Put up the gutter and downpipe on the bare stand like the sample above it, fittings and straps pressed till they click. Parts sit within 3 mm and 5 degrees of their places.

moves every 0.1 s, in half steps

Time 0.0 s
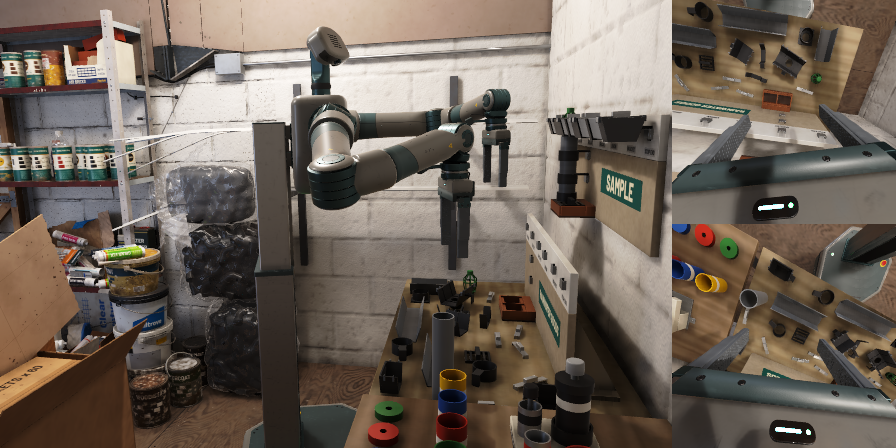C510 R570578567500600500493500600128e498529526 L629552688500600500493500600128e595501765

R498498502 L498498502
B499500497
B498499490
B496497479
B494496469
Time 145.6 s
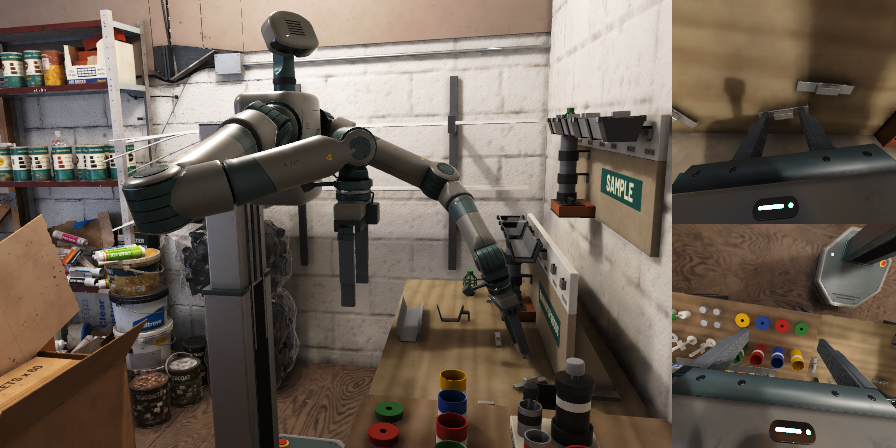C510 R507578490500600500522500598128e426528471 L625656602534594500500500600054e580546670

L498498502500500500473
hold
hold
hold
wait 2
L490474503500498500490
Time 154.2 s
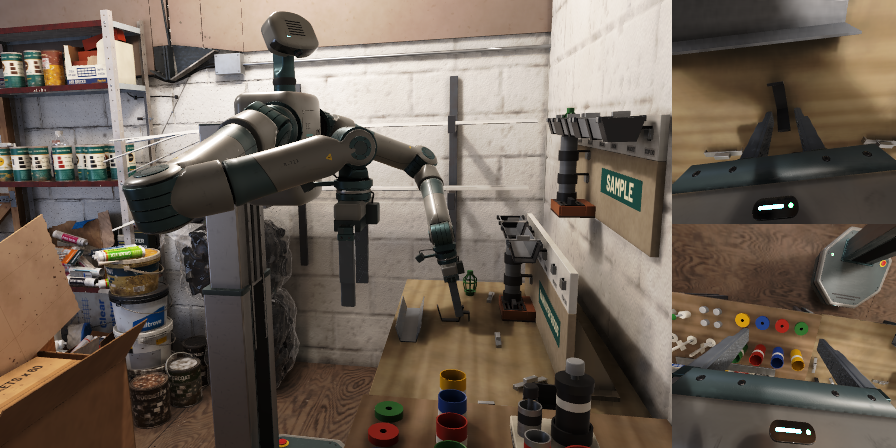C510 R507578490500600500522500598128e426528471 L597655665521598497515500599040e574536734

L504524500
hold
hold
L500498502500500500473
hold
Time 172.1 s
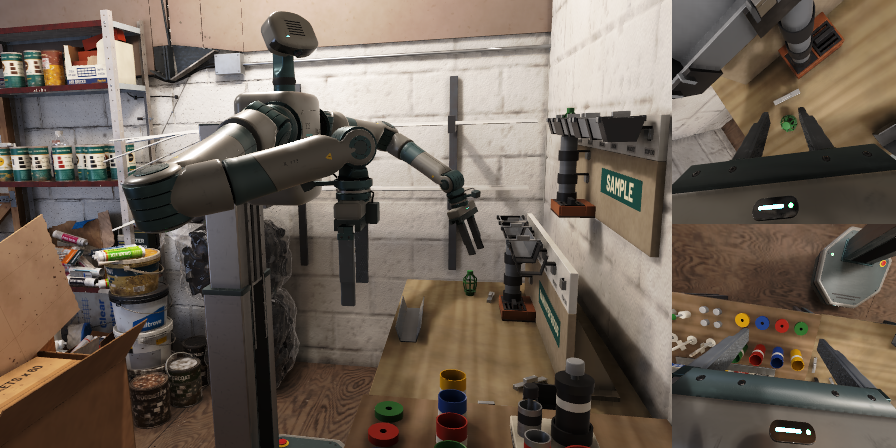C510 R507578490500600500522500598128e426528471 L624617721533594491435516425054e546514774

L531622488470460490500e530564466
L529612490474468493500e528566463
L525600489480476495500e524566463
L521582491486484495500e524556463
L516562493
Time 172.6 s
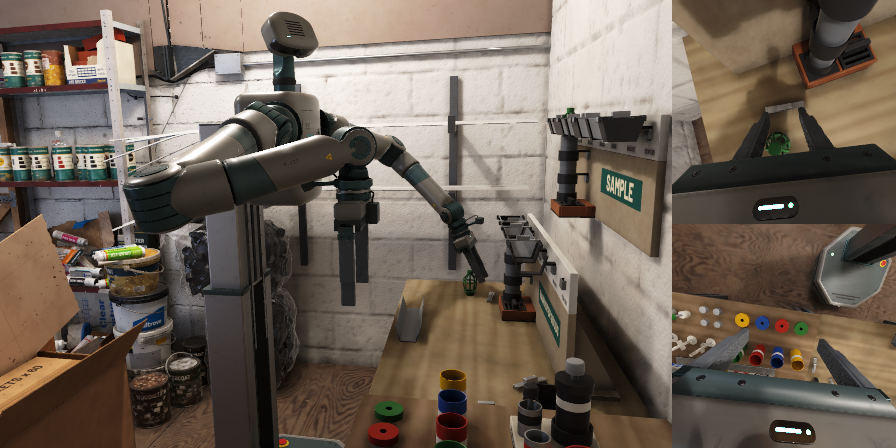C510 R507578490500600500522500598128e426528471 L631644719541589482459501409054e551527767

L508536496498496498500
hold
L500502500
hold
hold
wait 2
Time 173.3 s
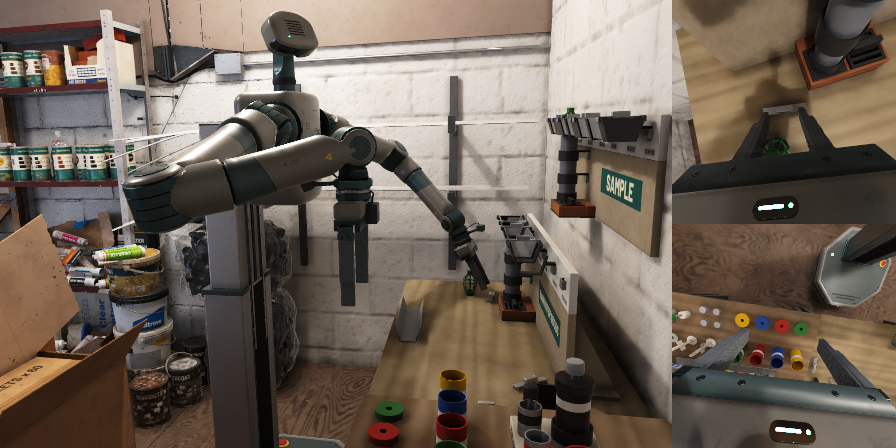C510 R507578490500600500522500598128e426528471 L633649718542589482461500408054e553531764

L498498498
hold
hold
hold
L508512494
L517528491498500498500
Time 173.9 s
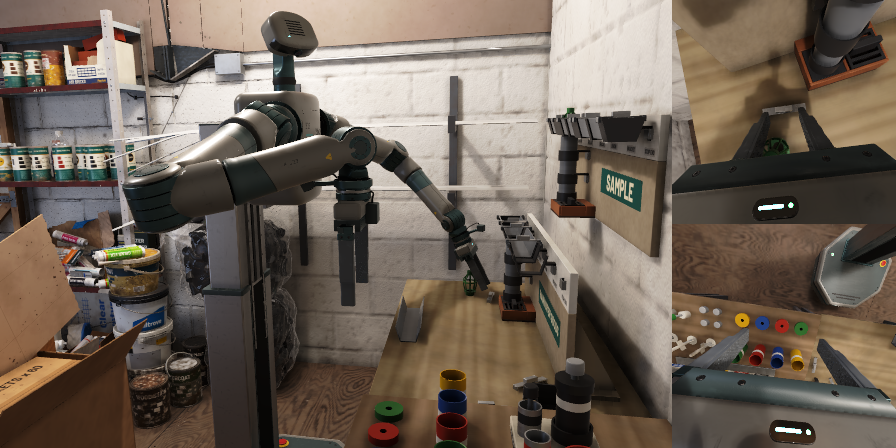C510 R507578490500600500522500598128e426528471 L633650718542589482461500408054e553531764

L521536489
L518532493
L510520495
hold
hold
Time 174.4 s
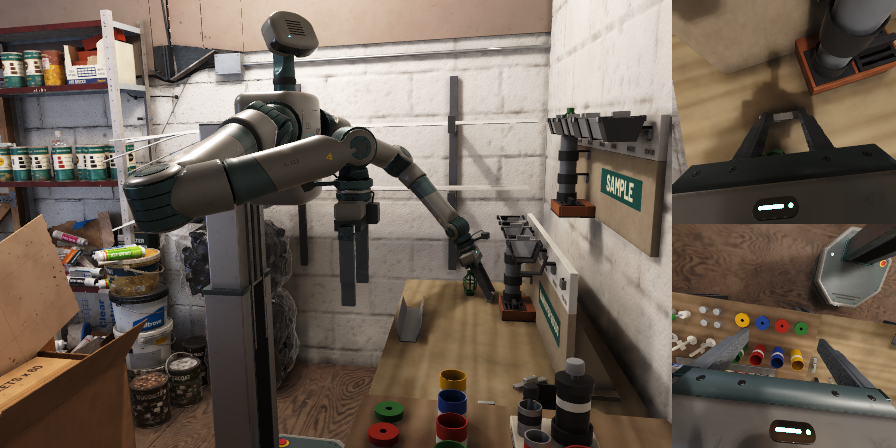C510 R507578490500600500522500598128e426528471 L637656716543588482461500408054e556536759

L498500502500500500473
hold
hold
hold
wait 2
L490476503500500500490
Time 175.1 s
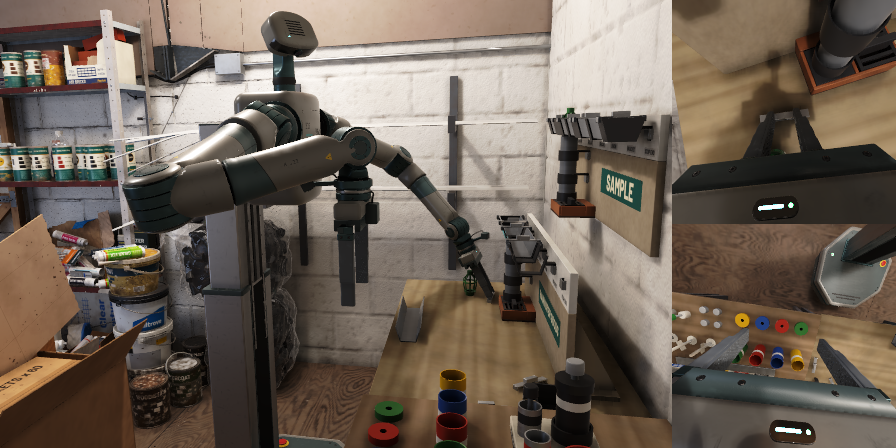C510 R507578490500600500522500598128e426528471 L637656716543588481461500408035e556536759

L480454507
L473430511
L469418510
L468404508e467438548
L468394508
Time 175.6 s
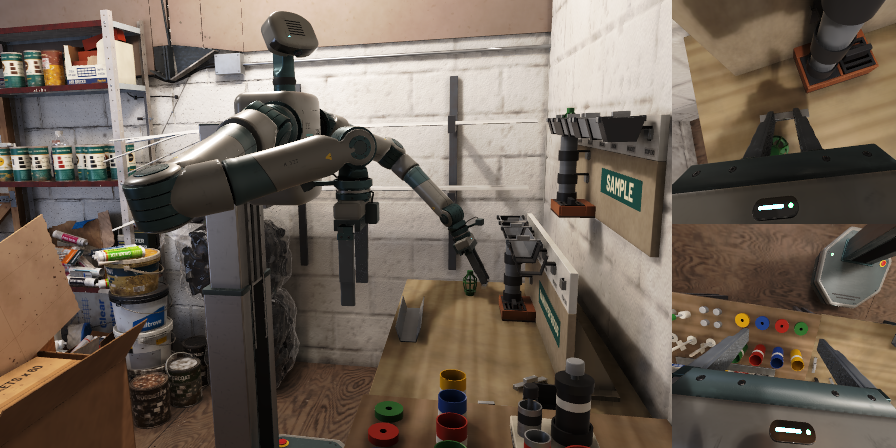C510 R507578490500600500522500598128e426528471 L632642718543588482461500408035e550527768

L466382508
L464372508500498502500
L461362510500484508500
L461360512497464514500
L467360514497436520500
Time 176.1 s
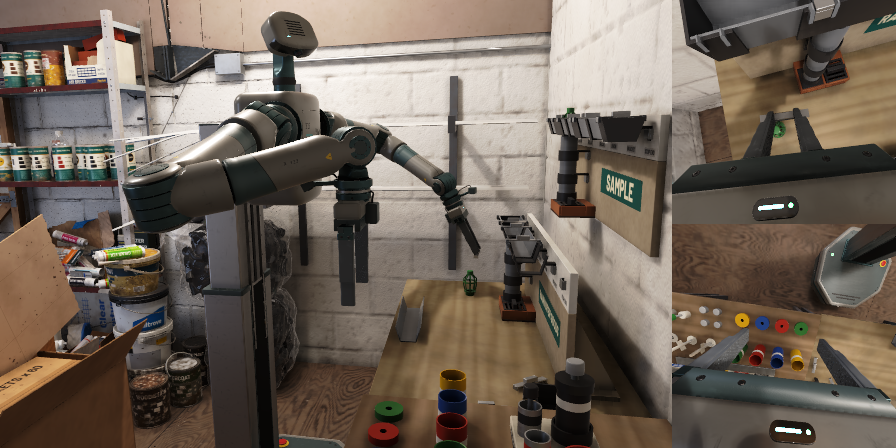C510 R507578490500600500522500598128e426528471 L625616720542589484466499406035e538513779

L475364517499416524500e506460500
L491372518501402522500e535464482
L507380516503394518500e560464465
L533396516507392512500
L557410515512392507500
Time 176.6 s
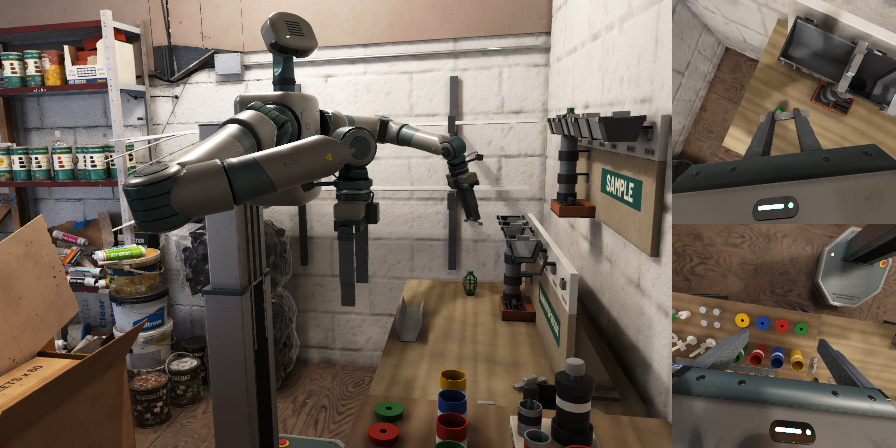C510 R507578490500600500522500598128e426528471 L623585724529595511542498409035e545505776

L582432510514394499500
L598454505516398493500
L610476500519406487500
L612492496519418485500
L597508491517442487500
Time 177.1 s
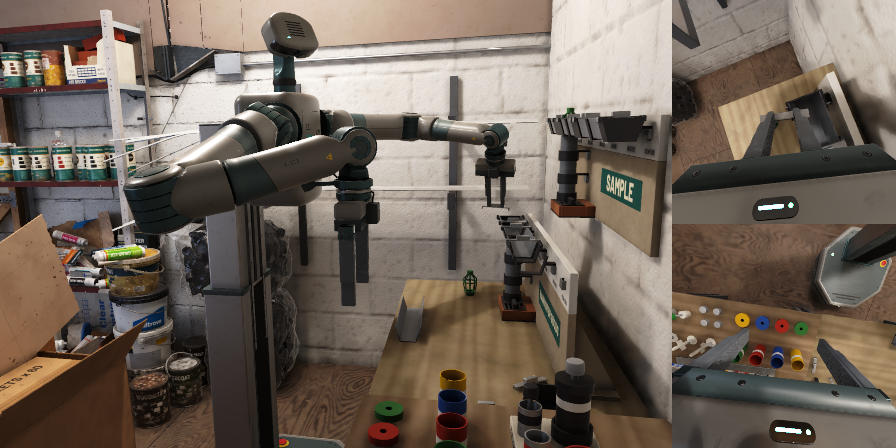C510 R507578490500600500522500598128e426528471 L645576725513591539593503463035e569504752

L573516490511466489500
L540514494506484492500
hold
hold
L500500500
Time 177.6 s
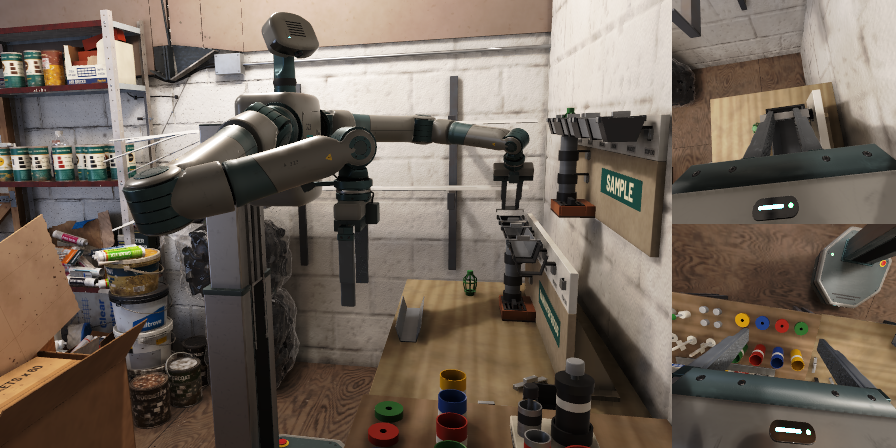C510 R507578490500600500522500598128e426529471 L654578724510589545598500478035e577506741

hold
hold
hold
L498498502
hold
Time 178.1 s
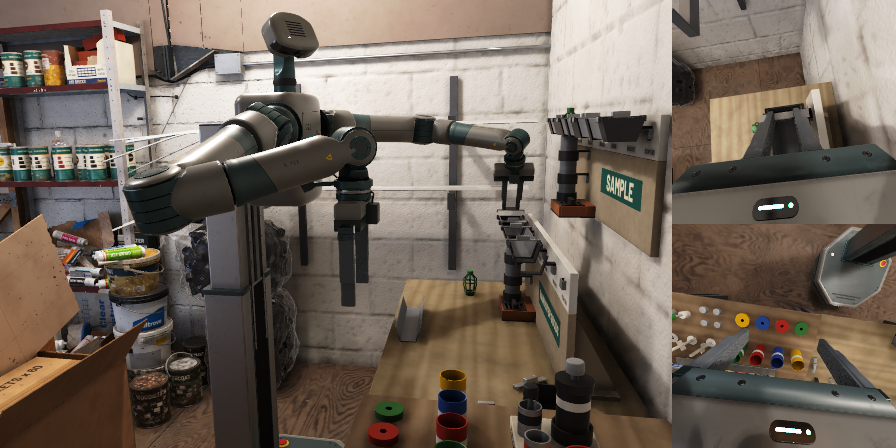C510 R507578490500600500522500598128e426528471 L655578724510589545598500478035e577506740

hold
hold
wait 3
L500508502496500502500
L500516502494500502500
L500524502
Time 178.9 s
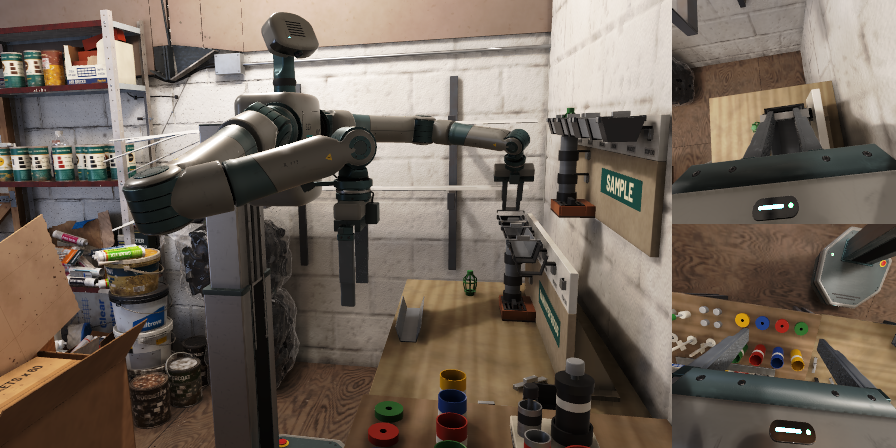C510 R507578490500600500522500598128e426528471 L655580724510590543598500478035e577507740

L498526502
L498530504
L498532502e505510490
L498530502
L498532502
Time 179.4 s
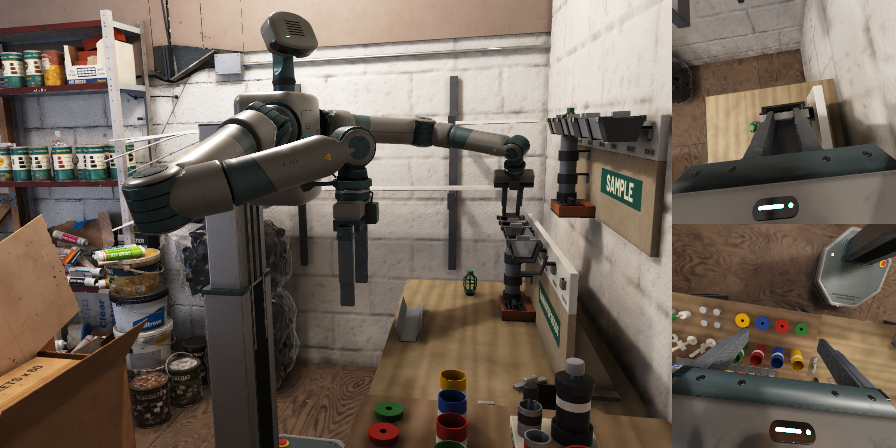C510 R507578490500600500522500598128e426528471 L655584724510589544598500478035e577509739

L498534502
hold
hold
L498516502
L496502502496502504513
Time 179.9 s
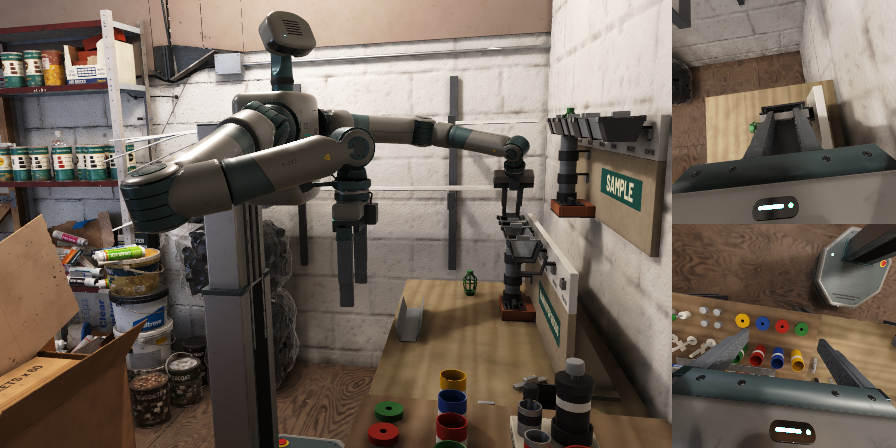C510 R507578490500600500522500598128e427527471 L655584724510589544598499478035e578509739

L496500502
hold
hold
L494494502
L492478494
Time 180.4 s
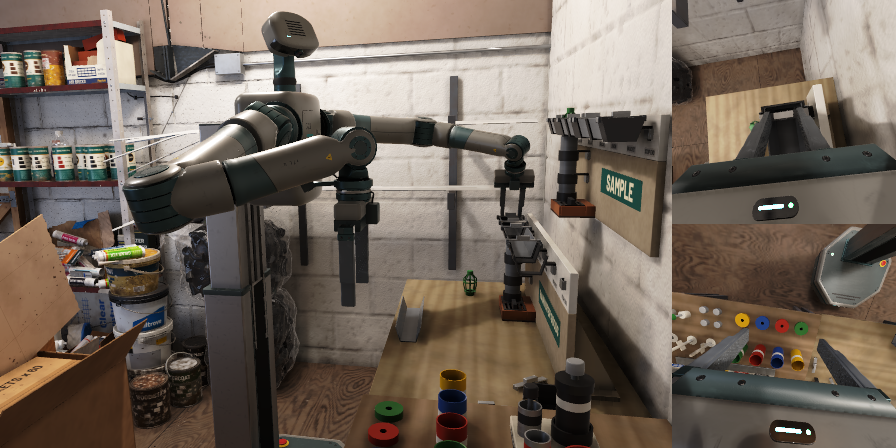C510 R507578490500600500522500598128e426528471 L655584724509590543597501477048e577509740

L487460485496498500500
L461454484486492497500
L428464492476486497500
L401486509462480496500
L391508524452474495494
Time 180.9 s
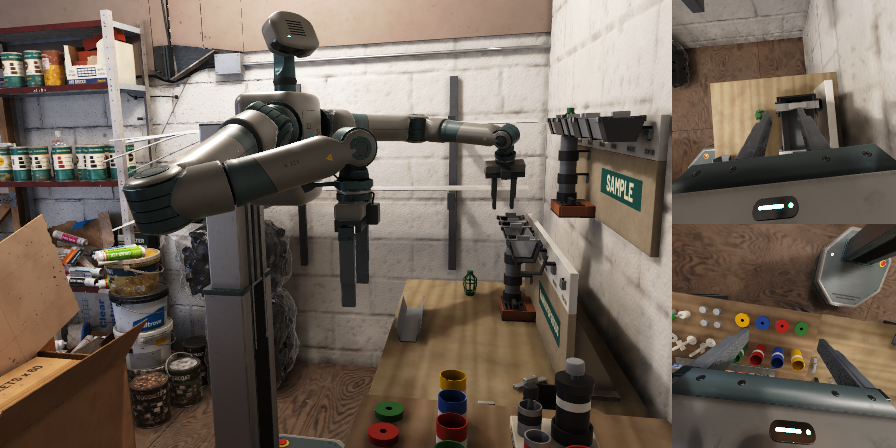C510 R507578490500600501522500598128e426528471 L644577721509594532599496484048e570506751

L394532538446470499500
L404550543444468501500
L420574538444468505500
L434594530446468507500e414522565
L453612521456474506500
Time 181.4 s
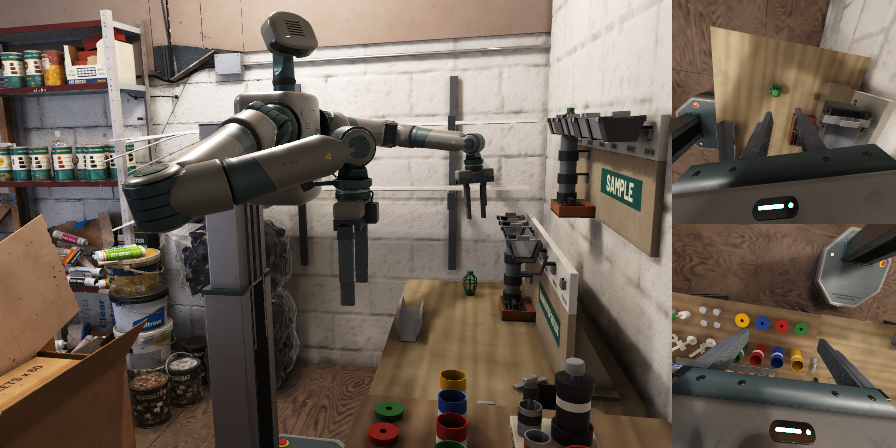C510 R507578490500600500522500598128e426528471 L624590729505600492599496510042e547511774

L469620514468480504500
L482626507
L490626501492496502500
L494616498
L496602498
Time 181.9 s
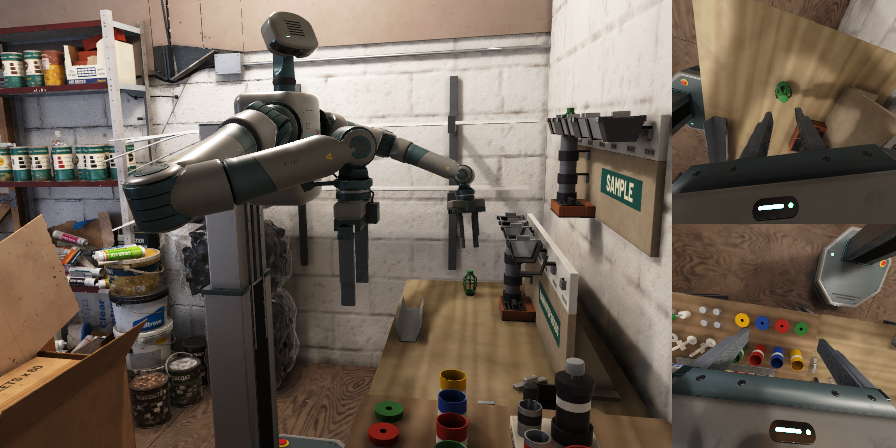C510 R507578490500600500522500598128e426528471 L620618731504597478598501519042e544520774

L496582498
L496562500
L498536500
hold
L498502500
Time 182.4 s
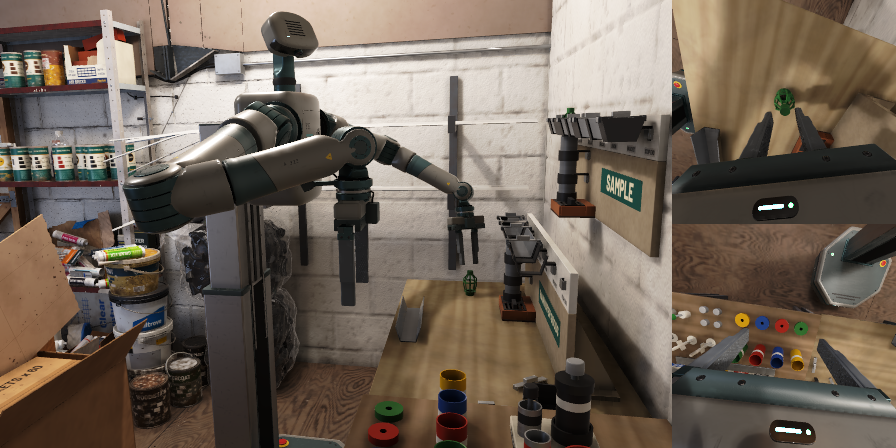C510 R507578490500600500522500598128e426528471 L620631731504597478598501519042e547525771

hold
hold
L502518498
L504538494502498500500
L505548490
